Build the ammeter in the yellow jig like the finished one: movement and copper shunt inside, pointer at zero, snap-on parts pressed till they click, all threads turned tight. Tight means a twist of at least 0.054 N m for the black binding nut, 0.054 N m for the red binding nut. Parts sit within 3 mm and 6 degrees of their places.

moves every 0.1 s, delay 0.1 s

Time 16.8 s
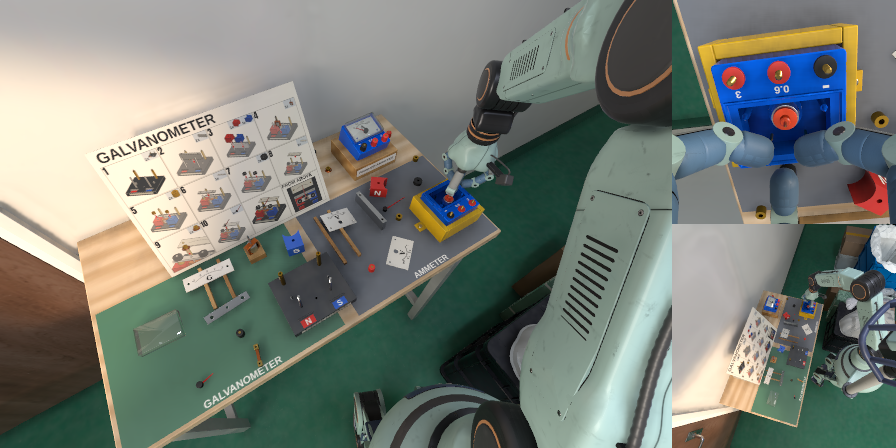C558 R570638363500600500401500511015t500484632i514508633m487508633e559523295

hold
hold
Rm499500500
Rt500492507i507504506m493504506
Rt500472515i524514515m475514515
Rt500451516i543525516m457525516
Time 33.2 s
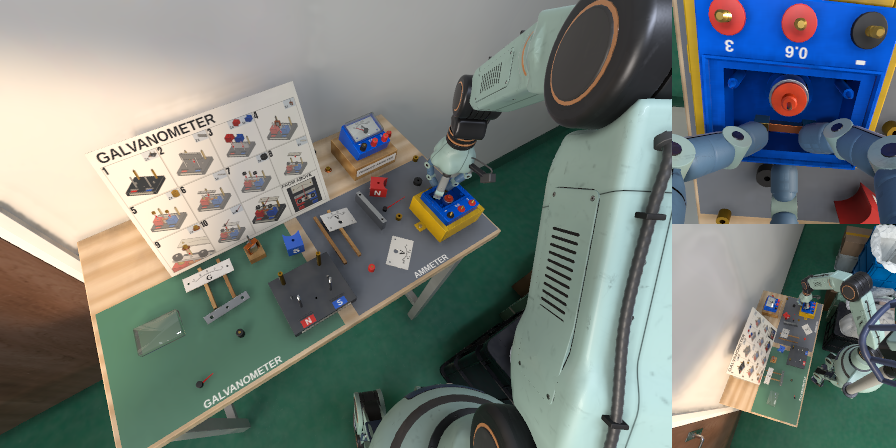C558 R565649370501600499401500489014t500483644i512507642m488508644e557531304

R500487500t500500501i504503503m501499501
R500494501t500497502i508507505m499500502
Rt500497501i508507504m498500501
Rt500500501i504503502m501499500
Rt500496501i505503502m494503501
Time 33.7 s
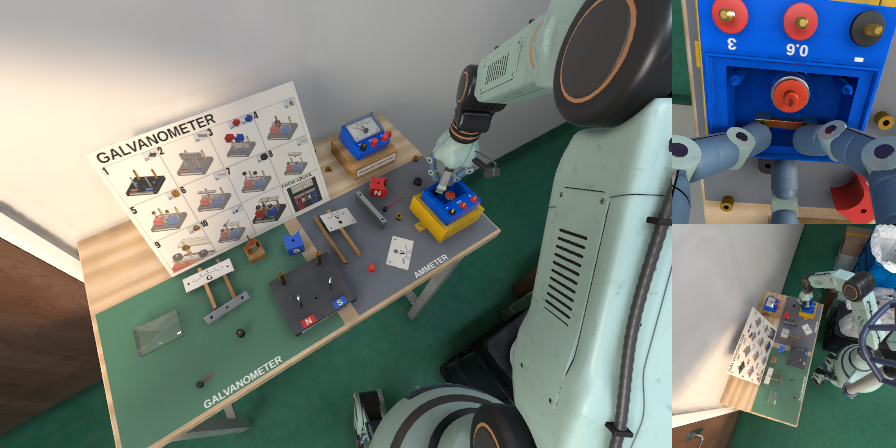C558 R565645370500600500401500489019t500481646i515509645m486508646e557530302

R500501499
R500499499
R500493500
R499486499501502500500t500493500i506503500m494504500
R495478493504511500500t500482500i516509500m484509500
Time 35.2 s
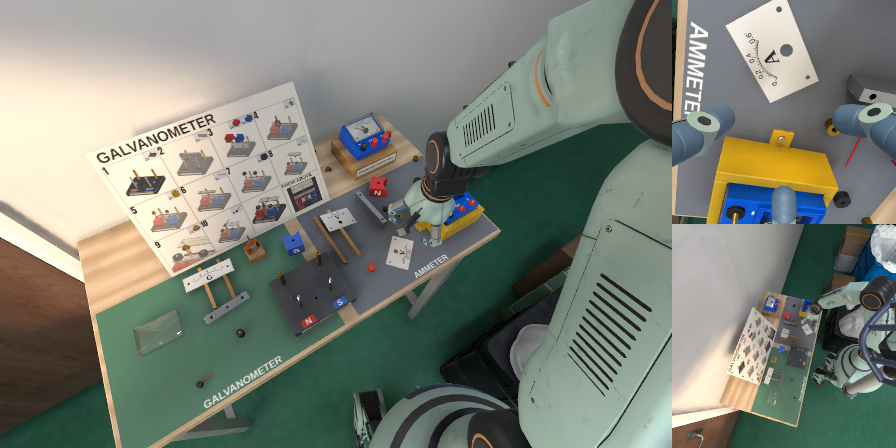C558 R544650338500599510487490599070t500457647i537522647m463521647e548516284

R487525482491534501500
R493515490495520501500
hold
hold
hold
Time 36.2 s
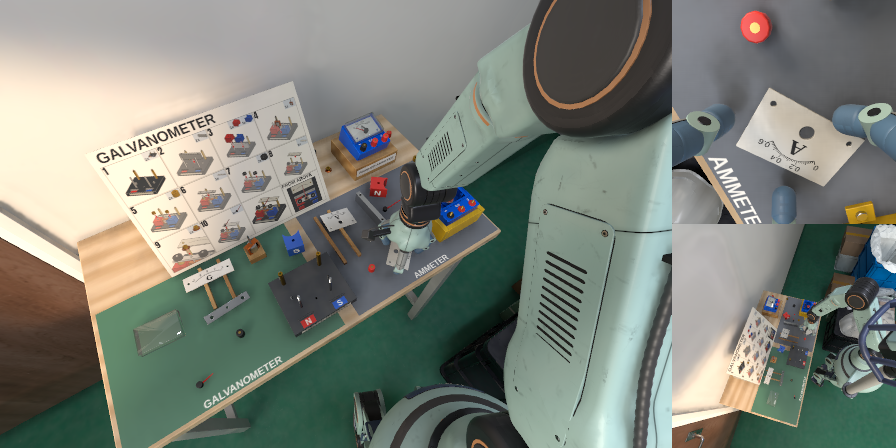C558 R539663331500600500529500596070t500457647i537522647m463521647e545523294

hold
R500501500
R500501500
Rt500506500i495497500m505497500
R500501500t500512500i490494500m510494500
R500501501t500512500i490494500
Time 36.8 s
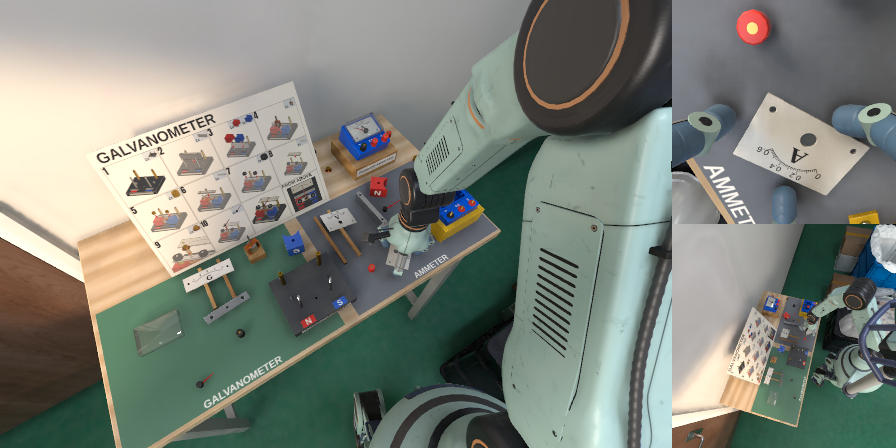C558 R539664331500600500529500596063t500462647i534520647m465520647e545524295

Ri490494500m510494500
Rt500506500i496497500m505497500
Rt500502499i498499499m503499499
R499502499t500504498i494497497m507497497
Rt500507497i489495496m511494496
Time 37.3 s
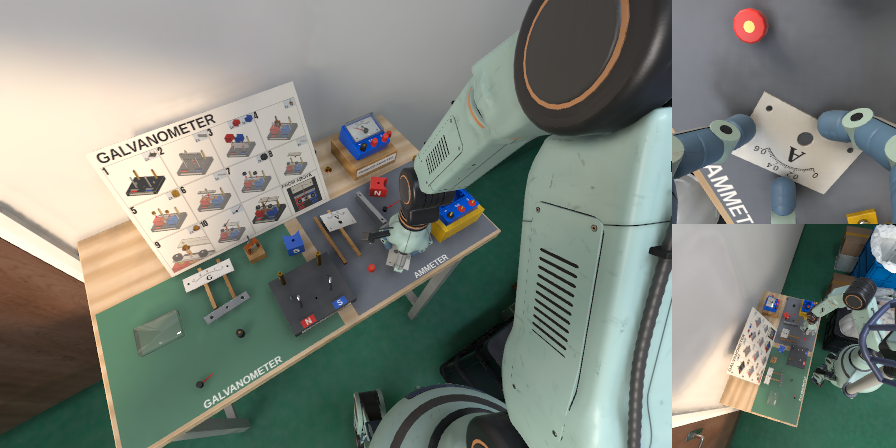C558 R539664332500600500529500596048t500471646i529516646m470517647e544524295

Ri488494496m512493496
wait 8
R500500500
R500498500
R500495500
R500493500
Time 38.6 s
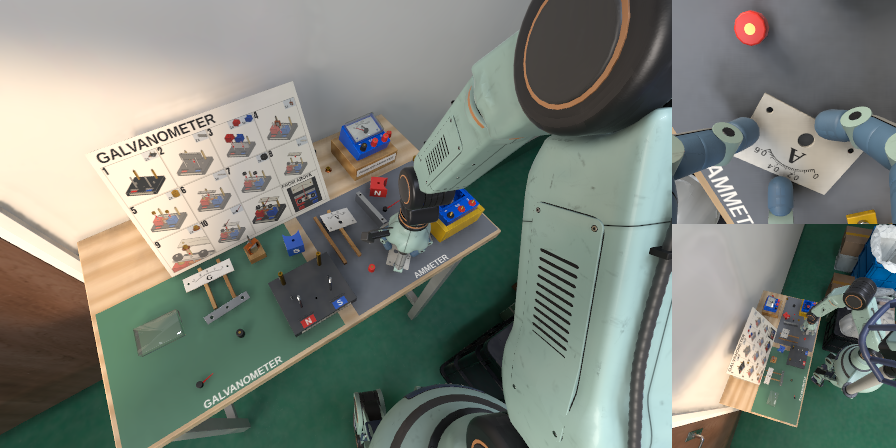C558 R538664332500600500529500596045t500474645i529514646m470514646e545524295

R500491500
R500490500
R500493500
hold
hold
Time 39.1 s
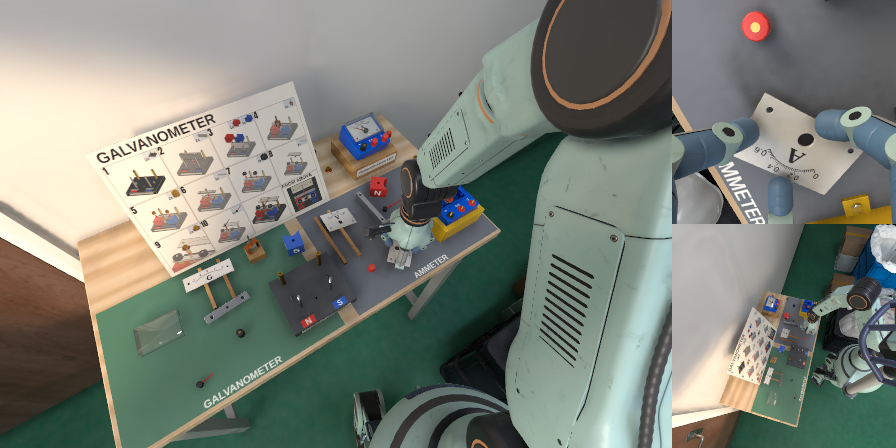C558 R538660332500600500529500596045t500474645i529514646m470514646e545521291

R500500500
R501498500500498500500
R503485503502488500500
R506472507504476500500
R512468513504463499500
R518469519503454498500
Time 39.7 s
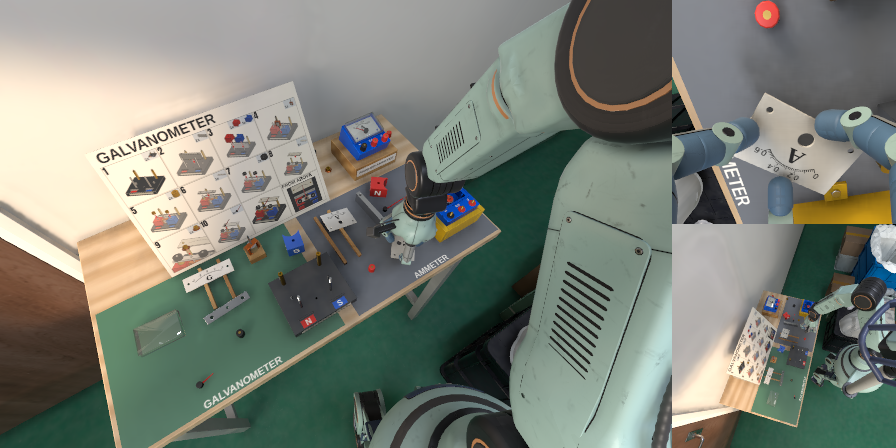C558 R540652334500600504504496600045t500474645i529514646m470514646e548516284

R522473524503450497500
R525477527502449496500
R526481528501450496500
R527485529500449496500
R528489530500449495500
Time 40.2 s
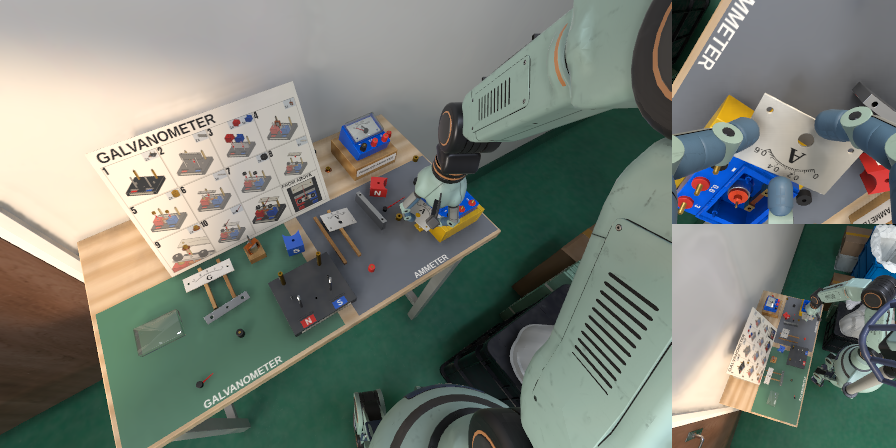C558 R552639346500600507429495570045t500474645i529514646m470514646e552515282

R528492531500449495500
R529498531499448496500
R528505530497449497500
R522515525496453498500
R515522517495462500500
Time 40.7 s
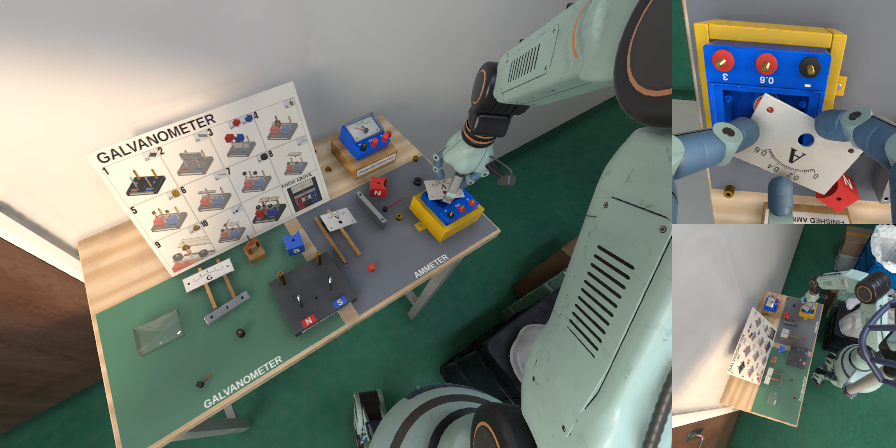C558 R568637363500600504404501474045t500474645i529514646m470514646e559524295

R508516509497478500500
hold
hold
R499500499500500500500
hold
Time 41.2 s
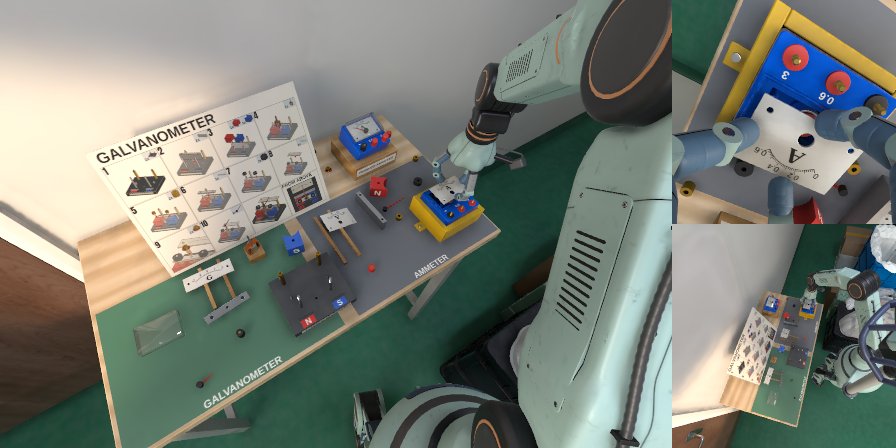C558 R571643367500600500414500449045t500474645i529514646m470514646e560527299

hold
R500504500
R500508499500501500500
R500509500
R500507500
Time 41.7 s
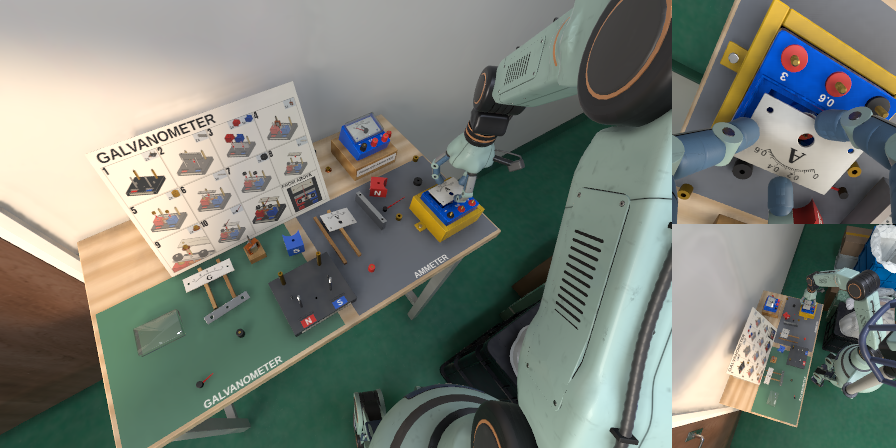C558 R571644366500600500414500449045t500474645i529514646m470514646e560528300

R500504500
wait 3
Rt500501500i492498498m509498498
Rt500494501i498502500m503501500
Rt500490501i503504500m498504500
Rt500490501i503505500m498505500
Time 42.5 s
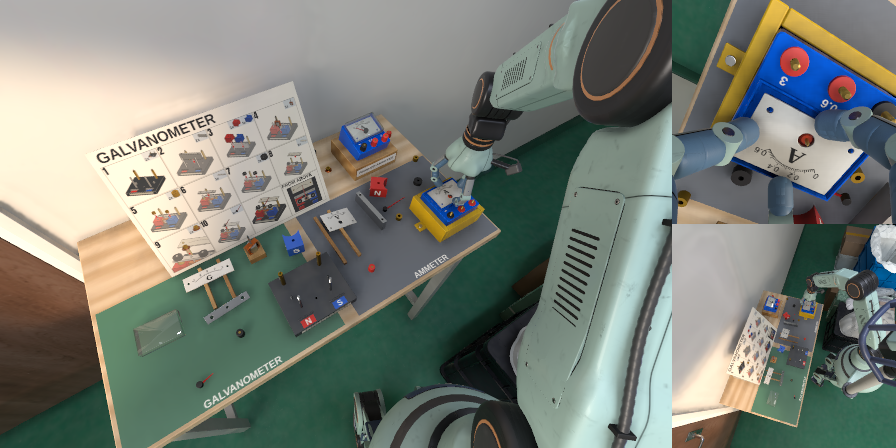C558 R571646366500600500414500449046t500473645i529514646m470514646e560529301

Ri504504500m497505500
Ri502502500m498502500
hold
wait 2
R500496500
R500492500
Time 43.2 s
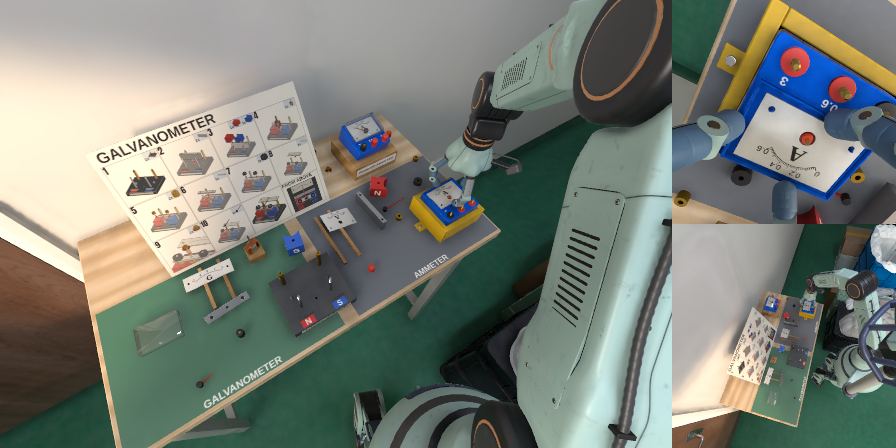C558 R571646366500600500414500449058t500463646i532519646m468519646e560529301

R500488500
R500485500
R500481500
R500480500
R500487500
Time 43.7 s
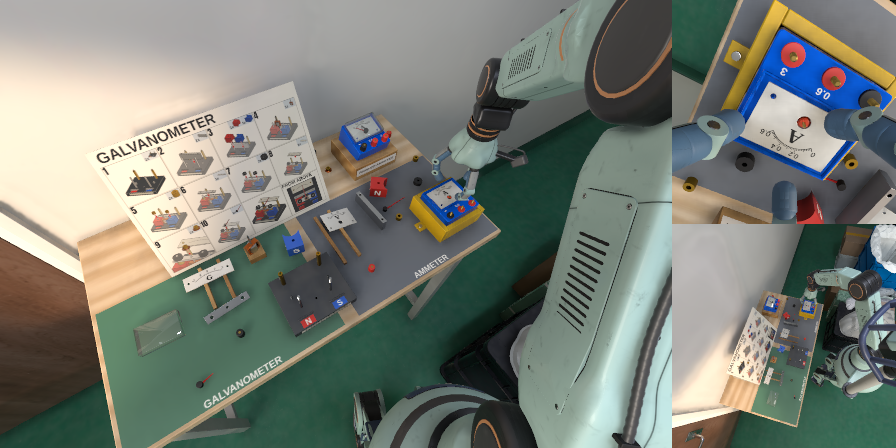C558 R571639366500600500414500449058t500463646i532519646m468519646e560526298

R500495500
hold
hold
hold
Rt500493502i505503502m495503502
Rt500479504i518510504m482510504
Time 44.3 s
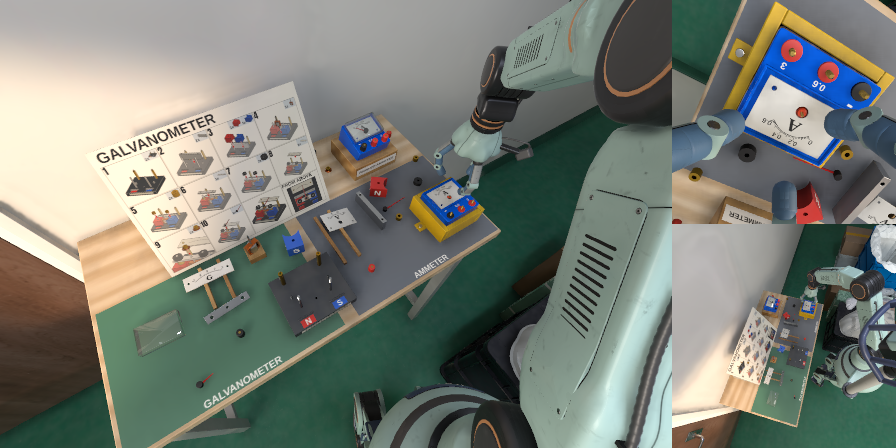C558 R571636366500600500414500449059t500463646i532519646m468519646e560525296

Rt500464502i531518502m469517502
Rt500465499i533519498m467519498
Rt500476497i524514496m476514496
Rt500487497
hold
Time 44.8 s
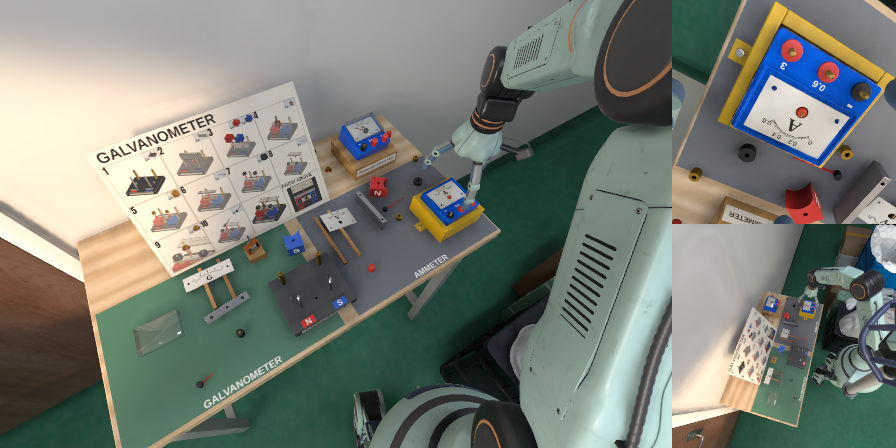C558 R571636366500600500414500449141t500422648i568540647m432540647e560525296

hold
hold
R491491493501499499500t500505500i495497500m505497500
R480482485502497499500t500513500i489494500m510494500
R467482475501494500500i490494500m510494500
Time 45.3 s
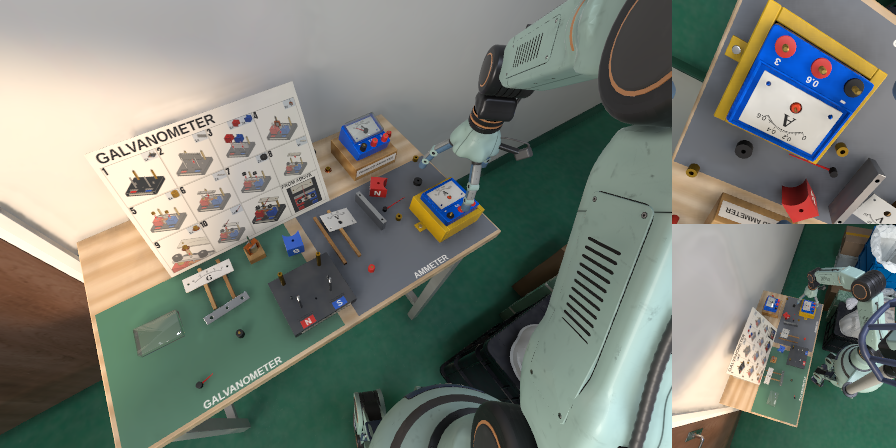C558 R569633364501600501414501448142t500421647i568540647m432540647e558523294

R457489468499492500500t500510500i490494500m509494500
R452495464498490500500t500506500i490494500m510494500
R450499463498489500500t500505500i490494500m510494500
R450502462497488500500t500505500i490494500m510495500
R449503461497487500500t500506500i490494500m510495500
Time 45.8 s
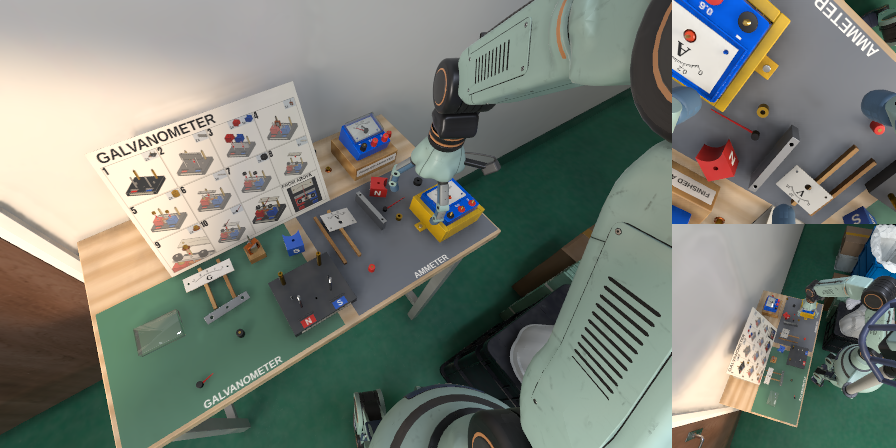C558 R545630346501600500425501434108t500435647i552530647m447530647e550514280

R450504462497486500500t500507500i490494500m510494500
R451506462497485500500t500508500i490494500m510494500
R450508462497484501500t500509499i490494495m510494496
R450508462498484501500t500509499i490494491m510494492
R450508462498483501500t500509500i488493487m510494489
